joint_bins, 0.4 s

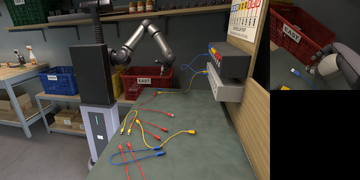R joints 151 28 -85 119 67 -82 -133, 198 -416 143, 5 35 -94, 99 8 9, 11, tips 13 23 104, 13 56 106, 6 36 62, -8 34 55. Torso joints 736. Base. Camera -978 -591 521, 87 30 -39, 29 -95 -7

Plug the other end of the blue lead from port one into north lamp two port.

126 143 136 123 132 137 122 33 128 128 128 128 128 128 128 128 128 128 128 128 128 128 128 128
